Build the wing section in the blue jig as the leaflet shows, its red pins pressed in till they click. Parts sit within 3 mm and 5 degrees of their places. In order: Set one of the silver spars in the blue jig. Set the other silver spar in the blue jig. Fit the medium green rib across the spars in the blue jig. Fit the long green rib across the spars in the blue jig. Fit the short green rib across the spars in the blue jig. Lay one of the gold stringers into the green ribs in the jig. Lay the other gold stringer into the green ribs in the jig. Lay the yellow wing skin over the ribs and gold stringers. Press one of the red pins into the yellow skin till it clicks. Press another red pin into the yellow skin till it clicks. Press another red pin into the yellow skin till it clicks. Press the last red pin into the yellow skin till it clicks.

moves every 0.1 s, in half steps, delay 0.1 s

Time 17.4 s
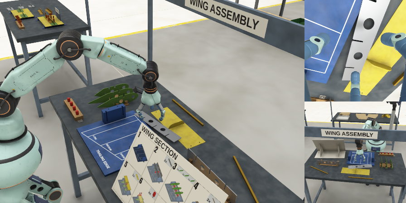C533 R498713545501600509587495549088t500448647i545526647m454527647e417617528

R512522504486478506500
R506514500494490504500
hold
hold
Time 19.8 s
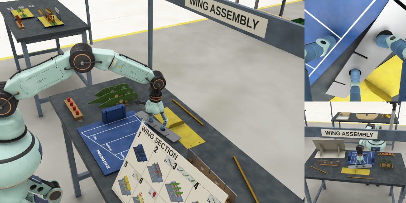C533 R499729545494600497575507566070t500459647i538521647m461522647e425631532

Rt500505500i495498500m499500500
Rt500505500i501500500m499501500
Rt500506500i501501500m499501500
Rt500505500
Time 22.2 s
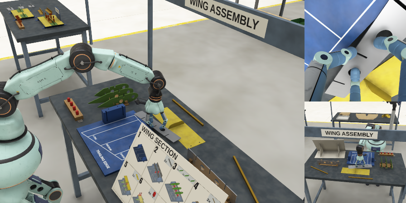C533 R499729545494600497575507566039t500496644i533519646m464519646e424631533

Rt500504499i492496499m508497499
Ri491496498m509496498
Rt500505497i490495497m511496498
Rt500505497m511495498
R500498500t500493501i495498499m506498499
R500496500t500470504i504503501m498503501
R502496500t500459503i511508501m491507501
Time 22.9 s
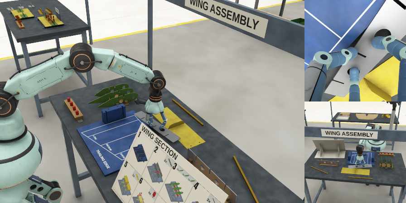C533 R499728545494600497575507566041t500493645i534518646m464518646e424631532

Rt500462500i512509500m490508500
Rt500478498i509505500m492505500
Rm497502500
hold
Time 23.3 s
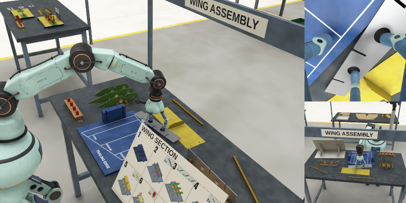C533 R499728545494600497575507566086t500450647i545526647m455526647e424631532

Rt500513500
Rt500509503
Rt500508503
Rt500509502
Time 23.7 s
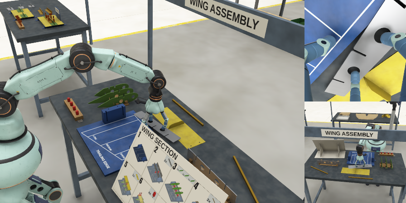C533 R499728545494600497575507566081t500458649i545526647m455526647e424631532

Rt500513500
Rt500514499
Rt500514498
Rt500513498
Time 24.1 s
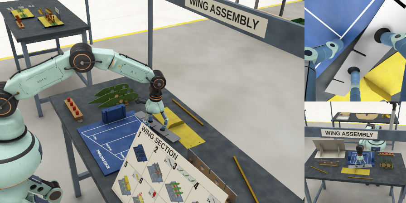C533 R499728545494600497575507566070t500474649i545526647m455526647e424631532

Rt500511498
hold
hold
hold
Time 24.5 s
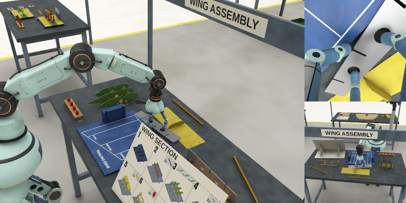C533 R499728545494600497575507566063t500484647i545526647m455526647e424631532

R500504502498500502500
R500508502496500504500
R502508502
R504506502
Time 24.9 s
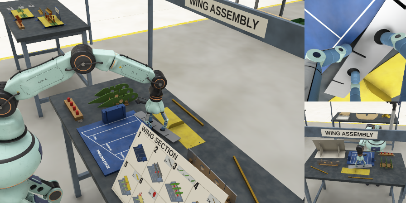C533 R499729545492600495575509566063t500485647i545526647m455526647e425633533

R504508504
R504508504
hold
Rm499501500
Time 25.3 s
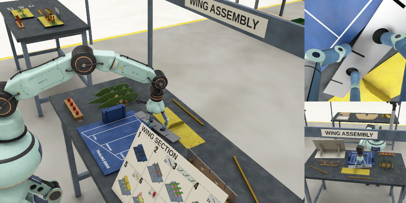C533 R499729546492599495575510566064t500484647i545526647m455526647e426634533

R502508500t500502501
hold
Ri500501500m499502500
Rt500498500m500501500
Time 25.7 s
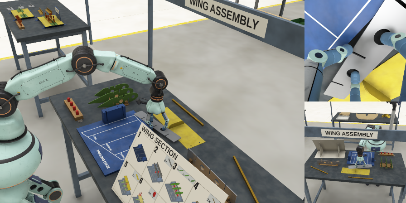C533 R500730546492600495575510566062t500487647i545526647m454526647e426635533

Rt500504500
Rt500507499m500499500
Rt500508499
Rt500507499m500498500
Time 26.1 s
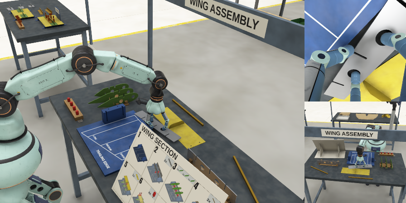C533 R500730546492600495575510566059t500492647i545526647m454527647e426635533

Rt500504499
Rt500499499m501499499
Rt500494500m501500500
Rm500501500
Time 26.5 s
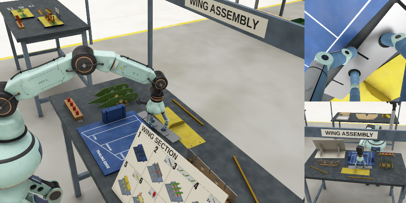C533 R500730546492600495575509566057t500494646i545526647m455525646e426635533

Rt500497501
hold
Rt500501500
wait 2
R500504502504510490500
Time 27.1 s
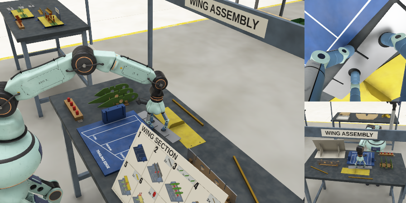C533 R500730546492600495575510566060t500490647i545526647m455526647e426635533

R498506502510516482500
R498506502508510486500
R500508502504504494500
hold
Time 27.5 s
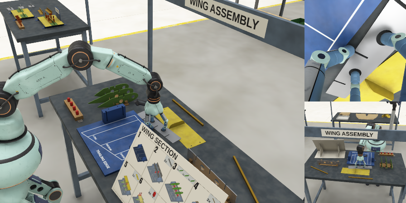C533 R500731547501600500580499560059t500490646i545525647m455526647e423628532

Ri501501500
Ri501502500
Rt500499501i502503500
Rt500504500i495498500m504498500
Ri496497500
Rt500505500i496497500m504498500
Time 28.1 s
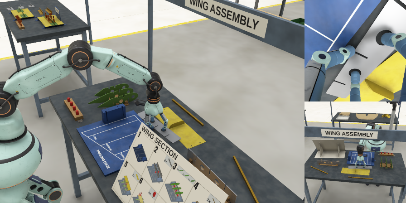C533 R500731547501600500580499560055t500493646i543525647m457525647e423628532

Ri496497500m504497500
Rt500499500i496497500m504497500
Ri496497500m504497500
Ri496498500m504498500
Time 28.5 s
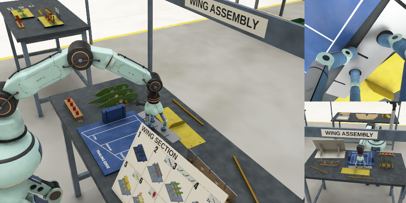C533 R500731547501600500580499560049t500495646i541523646m460522647e423628532

Ri495498500m505498500
hold
Ri495498500m505498500
Rm500501500
Ri496498500m500501500
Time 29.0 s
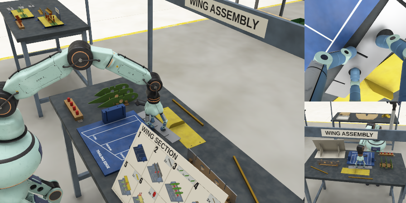C533 R500731547501600501580498560045t500494646i537521646m463521647e423628532

Rt500503498i494497499m506497499
Rt500505498i493496499m509495499
Ri493496499
hold
Rt500503499i493497499m507496499
Rt500504498i492496499m508496498
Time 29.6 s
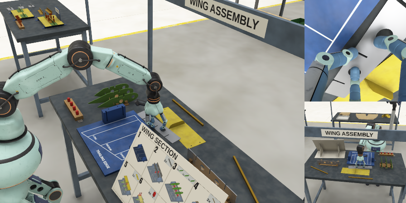C533 R500731547502600500580498560039t500497645i535520646m466519646e423628532

Rt500505498i491496499m509495498
Rt500493500i509505500m490506500
Rt500493499i511506500m489507500
Ri512507501m488507501
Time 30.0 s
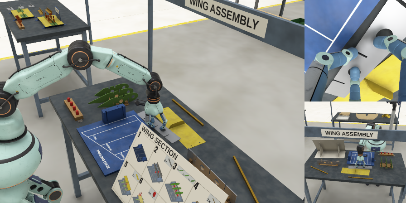C533 R500731547501600500580499560044t500494645i537521646m463520646e423628532

Rt500497500i512507500m488507500
Rt500500501i512507500m488507500
Ri509505499m491505499
Ri502502500m497501500
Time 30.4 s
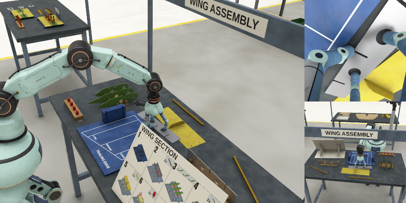C533 R500731547501600501580499560067t500490645i550528646m450528647e423628532

R500504500
Rt500501500i498499500m501499500
Rt500502500i497498500m503498500
Ri496497500m504498500
Ri495497500m504498500
Rt500500501m503498500
Ri498499500
R496500500498500502500t500498501
R496496498496502504500t500496501i495497500m504497500
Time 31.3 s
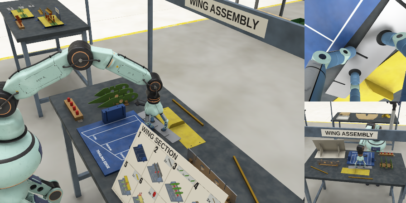C533 R500731547501600500580499560060t500493646i546526646m453527646e423628532

R498498498496502504500t500495501
R498504500498500504500t500497500
Rt500498500
Rt500496501
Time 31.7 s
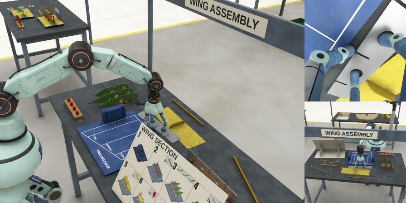C533 R499731546498600498580502559056t500490646i542524646m456524646e424629533

R500500500t500495502m502500500
Rt500493502m503499500
Rt500493503m503498500
Rt500493503
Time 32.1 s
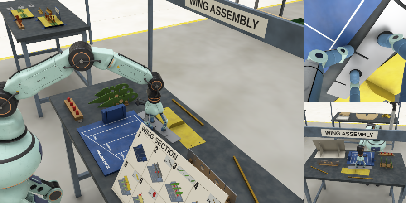C533 R500731547498600498580502559055t500488646i541523646m458523646e424630533

hold
Rt500494503i504503501m496504501
Rt500495503i509506500m490507500
Rt500496502i509506500m490507500
Rt500497502i508505500m492505500
Rt500497501m495503500
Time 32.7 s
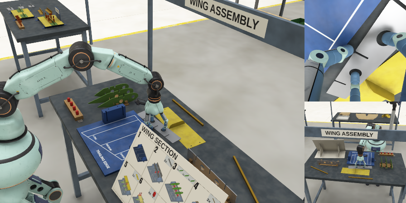C533 R500730547498600498580502559066t500488647i548528646m451528647e424630533

Rt500498500i503502500
Ri505502501m497502500
Rt500497500m495502500
Ri507502500m494503500
Ri509502499m492503499
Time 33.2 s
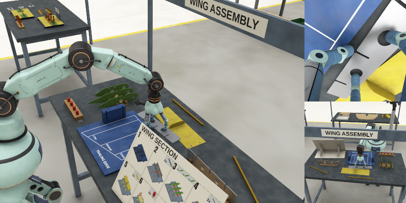C533 R499730546498600499580502559071t500488646i551530647m449531647e424629533

Rt500497502i511502498m490503499
Rm488503498
hold
Rt500500501i497498500m503497500
Ri492494500m508494500
hold
Rt500498501
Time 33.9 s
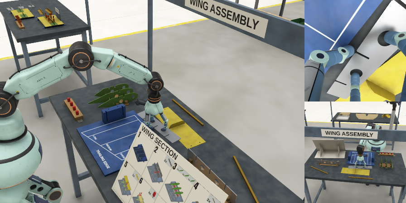C533 R499730546498600498580502559063t500489646i547527647m453527647e424629533

Rt500497500i499499500m501499500
Ri501500500m498500500
Rt500496500i502499500m498499500
Rt500495501i503499500m497499500
Rt500495502
Rt500496503i503499499m497499499
hold
Rt500501501
hold
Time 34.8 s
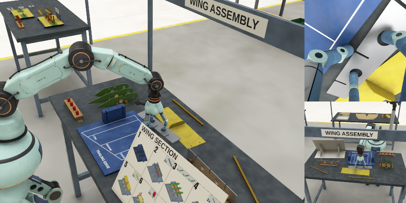C533 R499730546498600498580502559064t500488646i548524646m451524646e424630533

Rt500500501
R500502500502500498500t500498501
R500502502504500496500t500496501i498499500
R502502504t500495501i497498500m501499500
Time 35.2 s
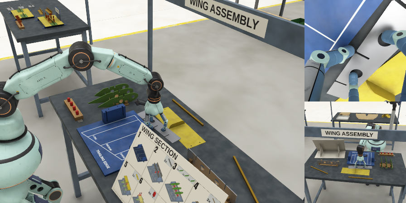C533 R499731546499600499580502559063t500490646i549524646m451524646e424629533

R506502506t500494501m502498500
R510502508t500494501
R512504510t500497501
R514504510t500502500
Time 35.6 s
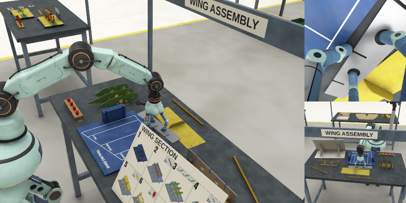C533 R501731547500600500580500559064t500484647i546522646m452522646e424630533

R514504510t500507499
R508500506t500509498m501500500
R502494502t500510498m503499500
R500480500t500509498m503498500
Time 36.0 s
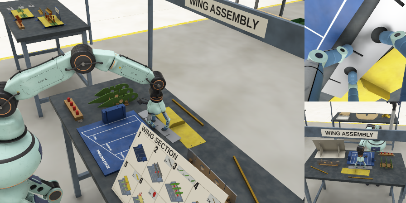C533 R503731549500600500580501559060t500489646i546522646m453521646e425633534

R500464498t500504499
R500458498t500496501
R498464498t500492502
R500476500t500492502
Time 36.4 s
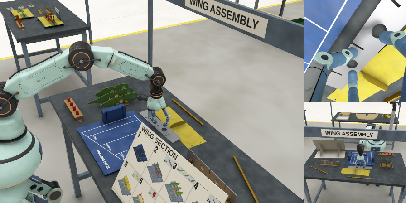C533 R503724549500600500580500559054t500495645i546522646m455520646e423629533

hold
Rt500498500
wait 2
Rt500494502i502501501m498502501
Rt500478505i509507502m491508502
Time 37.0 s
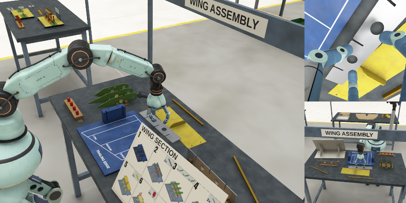C533 R503721549500600500580500559059t500487647i546522646m455520646e423628533

Rt500453505i514511502m485513502
Rt500448501i520516500m478517500
Rt500462497i514511499m485512499
Rt500476495i510507499m490508499
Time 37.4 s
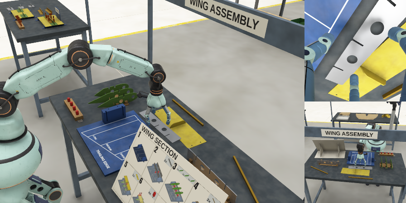C533 R503721549500600500580500559112t500444653i560533648m441532648e423628533

Rt500487496i505503499m495504499
Rt500491497
Rt500495498
Rt500504500i495497500m505497500
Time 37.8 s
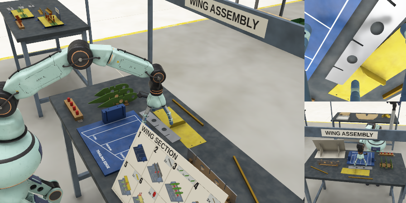C533 R503721549500600500580500559142t500419647i570540647m430541647e423628533

R500500500500498500500t500513500i490494500m510494500
R500500498500496500500i490495500m509495500
R502500496500490500500t500509499i491495499m509495499
R504500494500484500500t500506499i491495499m509495499
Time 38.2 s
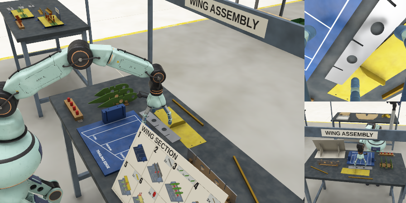C533 R503721549500600500580500561125t500429647i561535647m438535647e423628533

R504502492500480500500t500505500i490495500m509495500
R504502492500476500500t500506500i489494500m510494500
R504502492500472500500t500507500i489494500m511494500
R504500490500470500500t500508500i490494500m510494500
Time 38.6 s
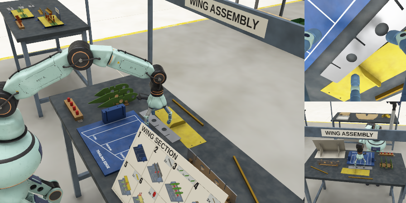C533 R503721547500600500568500574101t500438647i548528647m451528647e423629532

R506500488500468498500t500508500i490494498m510494499
R506502488500466498500t500508500i490494493m510494494
R506502488500466500500t500508500i490494490m510494491
R506502488500466500500t500509500i489493489m512493488
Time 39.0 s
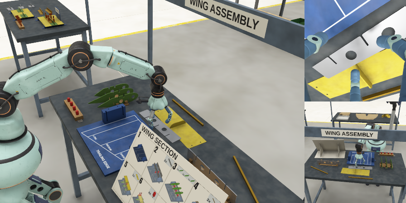C533 R505722545500600500547500588073t500448647i535520642m464521643e424629531

R506502488500466500500t500512495i490494492m510494491
R504502488500466500500t500512491i492495496m509495495
R504500488500468500500t500511488i498499498m502499498
R504500490500470500500t500512490i498499499m503498499
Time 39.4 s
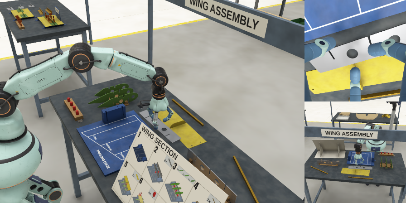C533 R506722542500600500526500597048t500460642i525514633m475514633e424630530

R506502492500472500500t500510495
R506502492500474500500t500506499i499500500m501500500
R504502492500478500500t500497503i495497498m505498498
R502500492498482500500t500493502i499499500m501500500
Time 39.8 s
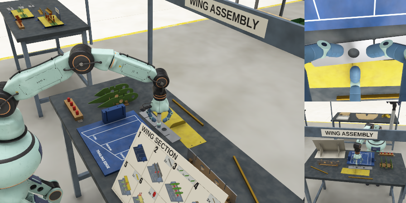C533 R507722540500600500502500600037t500473634i523513632m478513632e425631528

R500500496498488500500t500500498
R500502498500494500500t500506497
R500510498t500506498i501501501
R500516498
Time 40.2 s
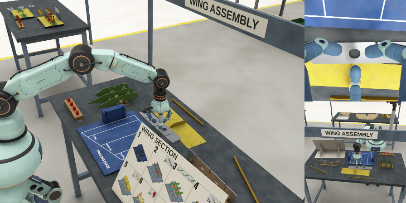C533 R507722539500600500495500600036t500471633i522512632m479513632e425631528

R500520500
R502520502
hold
R500504500
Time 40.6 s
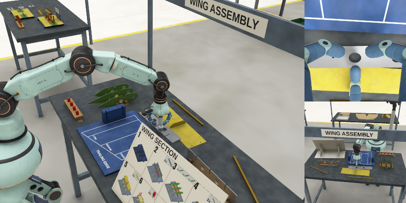C533 R507726539500600500495500600034t500474633i522513633m479513632e426633528

hold
hold
R500514500500498500500i499500500
R500528498t500503498i495497497m504497498
